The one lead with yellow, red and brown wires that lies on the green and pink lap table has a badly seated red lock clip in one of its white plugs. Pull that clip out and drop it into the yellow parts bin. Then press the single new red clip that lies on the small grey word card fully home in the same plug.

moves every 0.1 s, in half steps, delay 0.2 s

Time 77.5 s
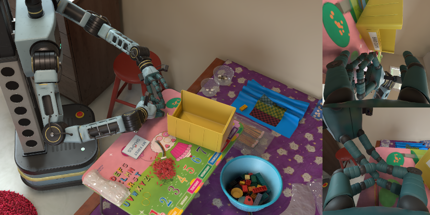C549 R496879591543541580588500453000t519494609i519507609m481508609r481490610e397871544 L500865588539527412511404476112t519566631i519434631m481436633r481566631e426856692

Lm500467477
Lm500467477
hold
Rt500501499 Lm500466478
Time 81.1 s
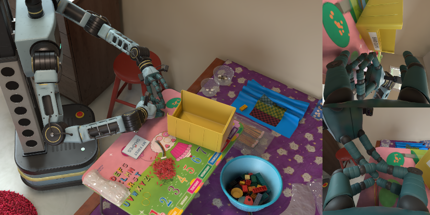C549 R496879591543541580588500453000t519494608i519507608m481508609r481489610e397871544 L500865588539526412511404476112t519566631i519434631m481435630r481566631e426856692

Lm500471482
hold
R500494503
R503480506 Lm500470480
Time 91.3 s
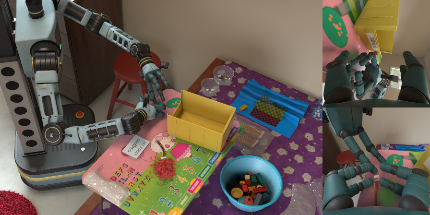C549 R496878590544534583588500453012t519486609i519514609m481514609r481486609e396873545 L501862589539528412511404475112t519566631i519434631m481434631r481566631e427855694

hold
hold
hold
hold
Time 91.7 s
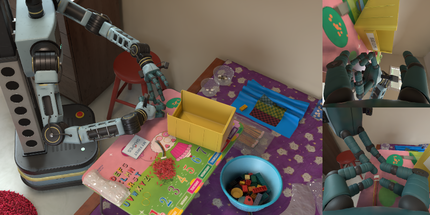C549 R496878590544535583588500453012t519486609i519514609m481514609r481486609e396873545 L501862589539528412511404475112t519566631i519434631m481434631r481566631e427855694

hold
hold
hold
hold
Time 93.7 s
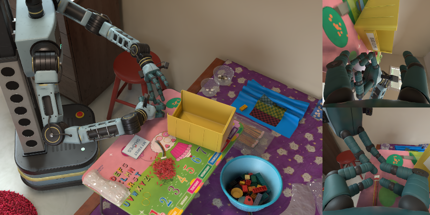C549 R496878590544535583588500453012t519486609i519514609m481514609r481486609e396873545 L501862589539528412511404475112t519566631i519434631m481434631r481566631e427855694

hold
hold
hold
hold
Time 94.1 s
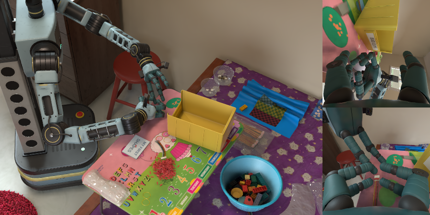C549 R496878590544535583588500453012t519486609i519514609m481514609r481486609e396873545 L501862589539528412511404475112t519566631i519434631m481434631r481566631e427855694

hold
hold
hold
hold
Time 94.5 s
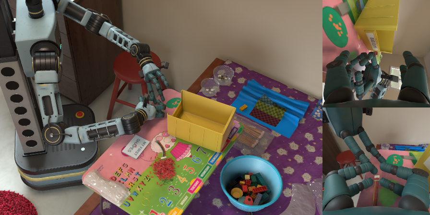C549 R496878590544535583588500453012t519486609i519514609m481514609r481486609e396873545 L501862589539528412511404475112t519566631i519434631m481434631r481566631e427855694

hold
hold
hold
hold
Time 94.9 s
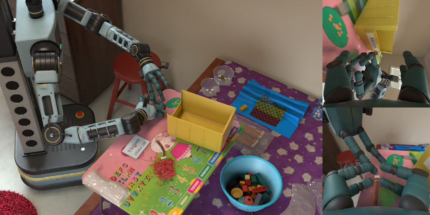C549 R496878590544535583588500453012t519486609i519514609m481514609r481486609e396873545 L501862589539528412511404475112t519566631i519434631m481434631r481566631e427855694

hold
hold
hold
hold
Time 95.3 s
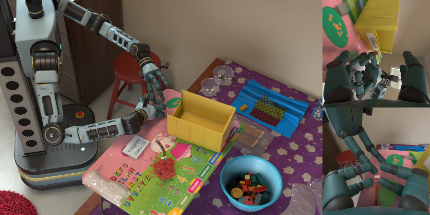C549 R496878590544535583588500453012t519486609i519514609m481514609r481486609e396873545 L501862589539528412511404475112t519566631i519434631m481434631r481566631e427855694

hold
hold
hold
hold
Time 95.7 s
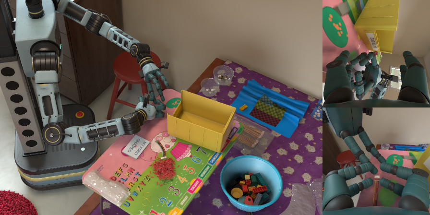C549 R496878590544535583588500453012t519486609i519514609m481514609r481486609e396873545 L501862589539528412511404475112t519566631i519434631m481434631r481566631e427855694

hold
hold
hold
hold
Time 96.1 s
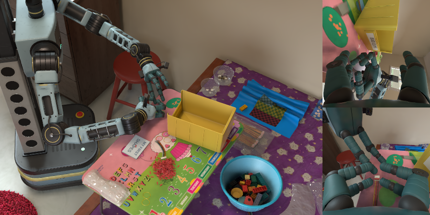C549 R496878590544535583588500453012t519486609i519514609m481514609r481486609e396873545 L501862589539528412511404475112t519566631i519434631m481434631r481566631e427855694

hold
hold
hold
hold
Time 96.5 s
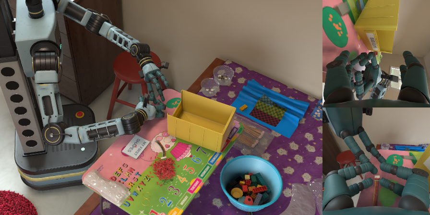C549 R496878590544535583588500453012t519486609i519514609m481514609r481486609e396873545 L501862589539528412511404475112t519566631i519434631m481434631r481566631e427855694

hold
hold
hold
hold
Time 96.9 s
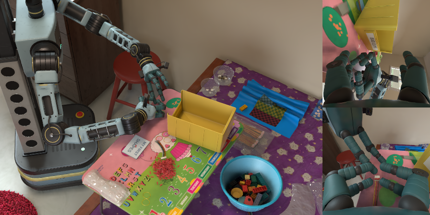C549 R496878590544535583588500453012t519486609i519514609m481514609r481486609e396873545 L501862589539528412511404475112t519566631i519434631m481434631r481566631e427855694

hold
hold
hold
hold
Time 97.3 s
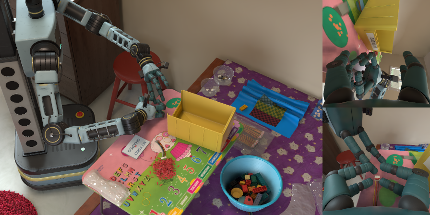C549 R496878590544535583588500453012t519486609i519514609m481514609r481486609e396873545 L501862589539528412511404475112t519566631i519434631m481434631r481566631e427855694

hold
hold
hold
hold
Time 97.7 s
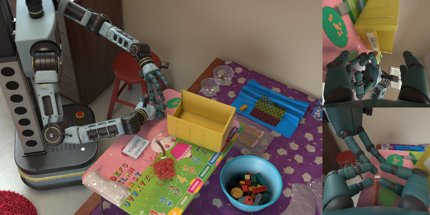C549 R496878590544535583588500453012t519486609i519514609m481514609r481486609e396873545 L501862589539528412511404475112t519566631i519434631m481434631r481566631e427855694

hold
hold
hold
hold
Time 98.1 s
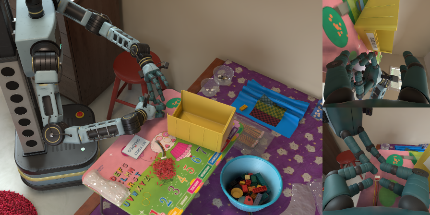C549 R496878590544535583588500453012t519486609i519514609m481514609r481486609e396873545 L501862589539528412511404475112t519566631i519434631m481434631r481566631e427855694

hold
hold
hold
hold
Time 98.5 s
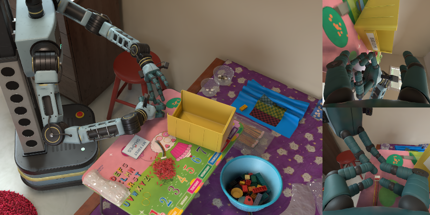C549 R496878590544535583588500453012t519486609i519514609m481514609r481486609e396873545 L501862589539528412511404475112t519566631i519434631m481434631r481566631e427855694

hold
hold
hold
hold
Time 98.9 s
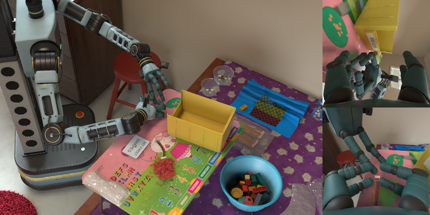C549 R496878590544535583588500453012t519486609i519514609m481514609r481486609e396873545 L501862589539528412511404475112t519566631i519434631m481434631r481566631e427855694

hold
hold
hold
hold
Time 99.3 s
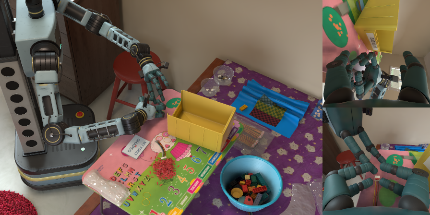C549 R496878590544535583588500453012t519486609i519514609m481514609r481486609e396873545 L501862589539528412511404475112t519566631i519434631m481434631r481566631e427855694

hold
hold
R499498501501502499500t500499500 L501504499500502500500
R499498501501504499500 L506508495500506500500
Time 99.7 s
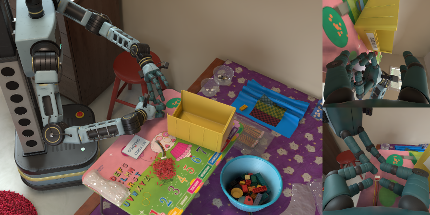C549 R496878590544535583588500453012t519486609i519514609m481514609r481486609e396873545 L501862589539528412511404475112t519566631i519434631m481434631r481566631e427855694

R499500501501506499500 L506510495
R500500500501506499500 L500508497
R500500500501506499500 L499506501
R500498503501506499500 L497504503
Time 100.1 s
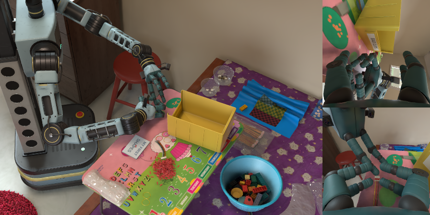C549 R496878590546534582587500451013t519485609i519514609m481514609r481486609e395873546 L502864588537528411511404475112t519566631i519434631m481434631r481566631e427854691

R500498503501508499500 L497506503
R499500501 L496508501
R499500501500504500500 L497508500
L497508500
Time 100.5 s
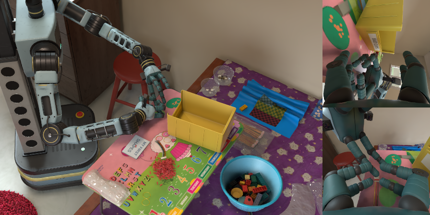C549 R497878590549533581585500448013t519485609i519514609m481514609r481486609e394874546 L502865589537528411511404475112t519566631i519434631m481435632r481566631e427854691

R499498501500502500500 Lm500496498
L499504501m500494498
Lm500492497
Lm500490496
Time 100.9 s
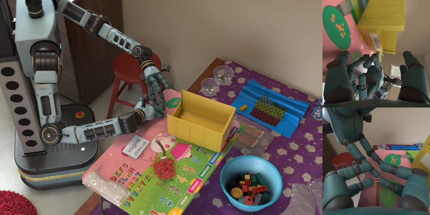C549 R497879590551533580584500446013t519485609i519514609m481514609r481486609e393874547 L502866589537528411511404474112t519566631i519434631m481439633r481566631e426854691

Lm500489496
Lm500488495
Lm500488495
Lm500487495
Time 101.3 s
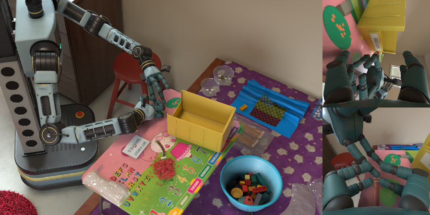C549 R497878590551532579584500446013t519485609i519514609m481514609r481486609e393875547 L502866588537528411511404475112t519566631i519434631m481439633r481566631e426854691

Lm500486494
Lm500485494
Lm500484493
hold
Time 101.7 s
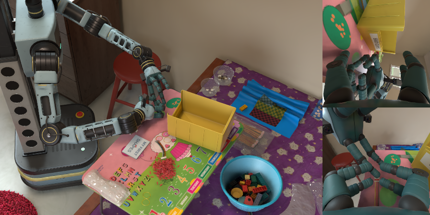C549 R497878590551532579584500446013t519485609i519514609m481514609r481486609e393875547 L502866588537527411511404475112t519566631i519434631m481439633r481566631e426854691

R500500500 Lm500483492
Lm500482492
Lm500482491
R499498501 Lm500481491
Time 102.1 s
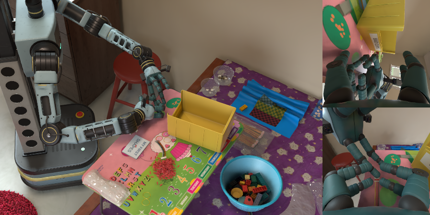C549 R497878590551532579584500446013t519485609i519514609m481514609r481486609e393875547 L502866588537527411511404475112t519566631i519434631m481438633r481566631e426854691

Lm500481490
Lm500480490
Lm500479489
hold
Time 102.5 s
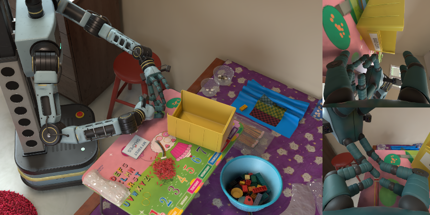C549 R497879590551532579584500446013t519485609i519514609m481514609r481486609e393875547 L502866588537527411511404475112t519566631i519434631m481438632r481566631e426854691

L497506503m500478489
R500500503
Lm500477488
R500500503
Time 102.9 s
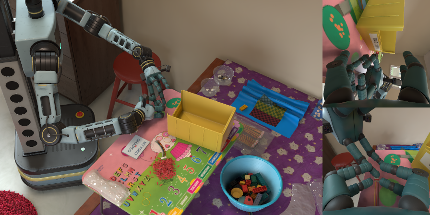C549 R497878590551532579584500446013t519485609i519514609m481514609r481486609e393875547 L502865588537527411511404475112t519566631i519434631m481437632r481566631e426854691

R500500503 Lm500476487
R501500504
Lm500475487
R501500501 Lm500475486
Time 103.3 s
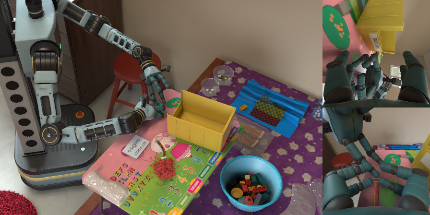C549 R497879590551532579584500446013t519485609i519514609m481514609r481486609e393875547 L502865588537527411511404475112t519566631i519434631m481437632r481566631e426854691

Lm500474486
Lm500474485
hold
Lm500474484
Rt500505500i500495500m500495500r500505500 Lm500473484
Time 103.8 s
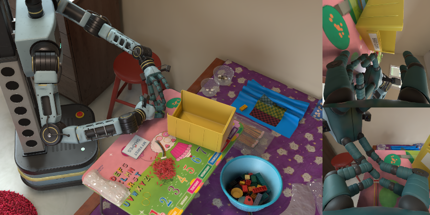C549 R497879591551532579584500446013t519485609i519514609m481514609r481486609e394875547 L502865588537527411511404475112t519566631i519434631m481436633r481566631e426854691

Lm500473483
Rt500505500i500495500m500495500r500505500 Lm500472483
R499500501t500505500i500495500m500495500r500505500
Rt500505500i500495500m500495500r500501500 Lm500472483
R499500501t500502500i500499500m500499500 Lm500472483
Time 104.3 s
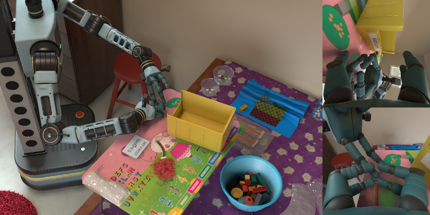C549 R497879591551532579584500446002t519491609i519509609m481509609r481490609e394875547 L502865588537527411511404475112t519566631i519434631m481436632r481566631e426854691

Rt500501498i500497497m500496497r500504497
Rt500499499i500499498m500498498r500503498 Lm500472483
Rt500504497i500494496m500493496r500508496 Lm500471482
Rt500502499i500497498m500495497r500505497
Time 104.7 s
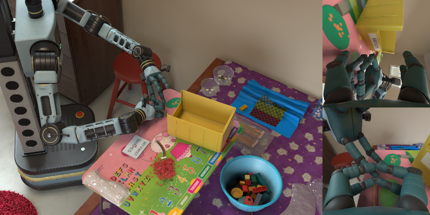C549 R497879590551533579584500446000t519493609i519507608m481508609r481491609e394875547 L502865588537527411511404475112t519566631i519434631m481435631r481566631e426854691

Rt500504498i500494497m500492495r500508496
Rt500501500i500498500m500496498r500504498
hold
Ri500499499 Lm500470482
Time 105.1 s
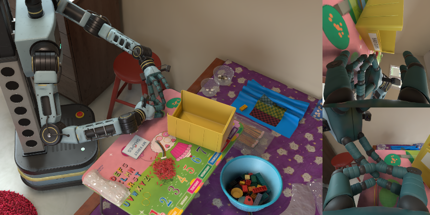C549 R497879590551533579584500446000t519494608i519506608m481509610r481491610e394875547 L502865588537527411511404475112t519566631i519434631m481435631r481566631e426854691

Rt500501499
Lm500470481
Rt500500499
Ri500499499 Lm500470480
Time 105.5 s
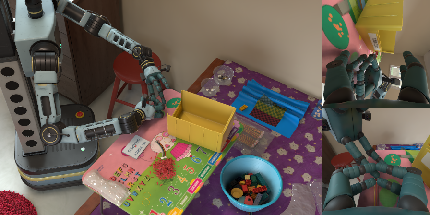C549 R497879590551533579584500446000t519493609i519506609m481509610r481491609e394875547 L502865588537527411511404475112t519566631i519434631m481435632r481566631e426854691

hold
Lm500470479
Lm500470479
Rt500501499 Lm500470479
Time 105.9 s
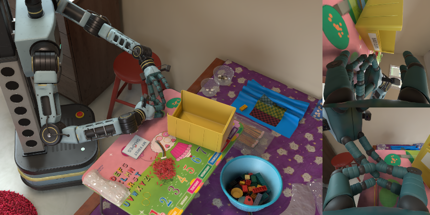C549 R497879590551533579584500446000t519493609i519506608m481509610r481491610e394875547 L502865588537527411511404475112t519566631i519434631m481435632r481566631e426854691

hold
Lm500470479
Lm500469479
Rt500502500i500498499
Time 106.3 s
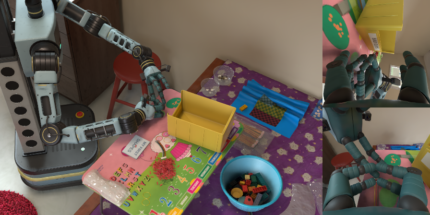C549 R497879590551533579584500446000t519493608i519506608m481509610r481491610e394875547 L502865588537527411511404475112t519566631i519434631m481435631r481566631e426854690

hold
hold
hold
hold
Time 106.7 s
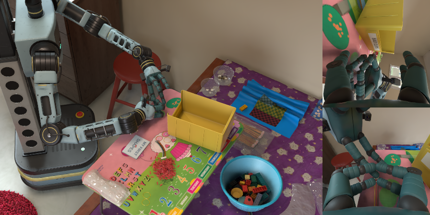C549 R497879590551533579584500446000t519494609i519506609m481509610r481491610e394875547 L502865588537527411511404476112t519566631i519434631m481434630r481566631e426854690

hold
Rt500501499
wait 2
Ri500499499
Lm500470481
Rt500500499 Lm500470482
Lm500471482
Lm500472483
Ri500498499
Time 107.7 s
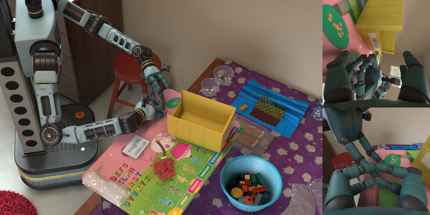C549 R497879590551533579584500446000t519493609i519507609m481509610r481491610e394875547 L502865588537527411511404476112t519566631i519434631m481434631r481566631e426854691

Rt500501500
Rt500502500
Ri500498499
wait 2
Rt500501499
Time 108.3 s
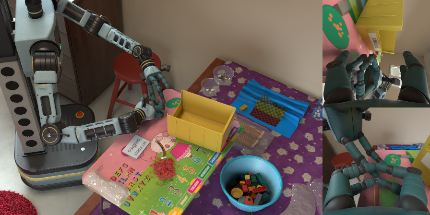C549 R497879590551533579584500446000t519494609i519506609m481509610r481491610e394875547 L502865588537527411511404475112t519566631i519434631m481434631r481566631e426854691

hold
hold
hold
Ri500499499
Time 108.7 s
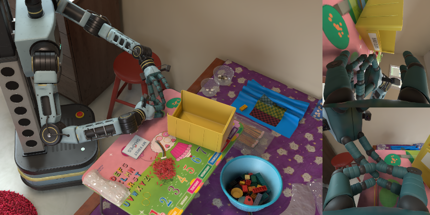C549 R497879590551533579584500446000t519494609i519506609m481509610r481491610e394875547 L502865588537527411511404475112t519566631i519434631m481434631r481566631e426854691

hold
hold
hold
hold
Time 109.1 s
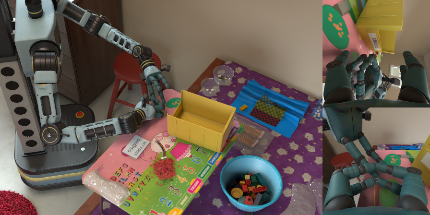C549 R497879590551533579584500446000t519494609i519507609m481509610r481491610e394875547 L502865588537527411511404475112t519566631i519434631m481434631r481566631e426854691

hold
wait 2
Ri500498499
hold
hold
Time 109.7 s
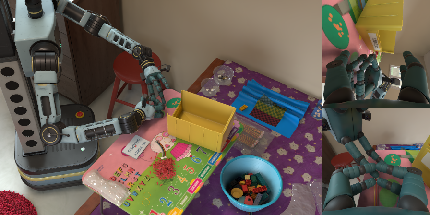C549 R497879590551533579584500446000t519494609i519507609m481509610r481491610e394875547 L502865588537527411511404475112t519566631i519434631m481434631r481566631e426854691

hold
hold
R500498503
R500484503
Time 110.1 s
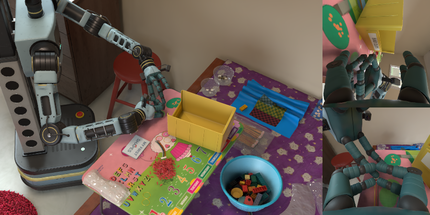C549 R497879590551533579584500446000t519494609i519507609m481509610r481491610e394875547 L502865588537527411511404475112t519566631i519434631m481434631r481566631e426854691

R501472504
R501472504
R500484503
hold
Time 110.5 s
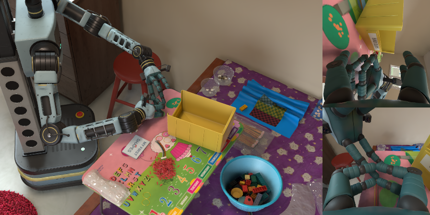C549 R497876591551532579584500446000t519494609i519507609m481507609r481493609e394874546 L502865588537527411511404475112t519566631i519434631m481434631r481566631e426854691

hold
Lm500472483
hold
hold
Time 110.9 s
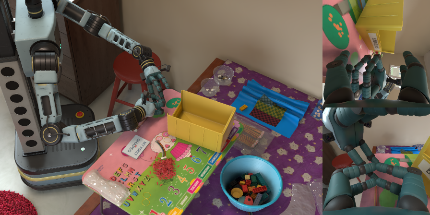C549 R497875591551532579584500446000t519494609i519507609m481507609r481493608e394874546 L502865588537527411511404475112t519566631i519434631m481434631r481566631e426854691

R499502499t500500499i500499499
R496502496t500498500i500501500m500501499r500499500
Rt500494500i500506500m500505499r500495500 Lm500472481
R499502499t500492501i500508501m500508500r500492501
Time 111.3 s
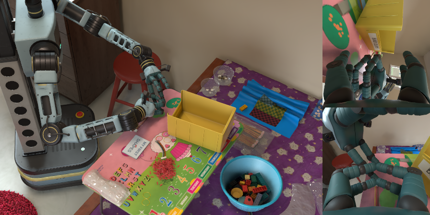C549 R497875591551532579584500446000t519493609i519507609m481507609r481493608e394874546 L502865588537527411511404475112t519566631i519434631m481434632r481566631e427854691

R500506500
R501510501t500497500i500504500 Lm500471481
R501514501r500498500
R501514501 Lm500471480
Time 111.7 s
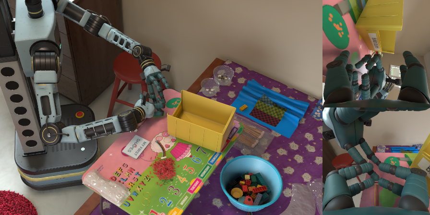C549 R497876590551532579584500446012t519486609i519514609m481513609r481487609e394874546 L502865588537527411511404475112t519566631i519434631m481434632r481566631e427854691

R501516501 Lm500471480
R501514501 Lm500471480
R500510500 Lm500471480
Lm500471479
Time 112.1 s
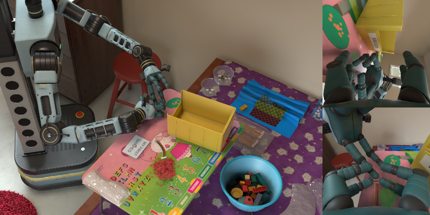C549 R497878590551532579584500446013t519486609i519514609m481515609r481486609e394875547 L502865588537527411511404475112t519566631i519434631m481434632r481566631e427854691

R499502501 Lm500472479
Lm500472480
hold
R499498501 Lm500471483
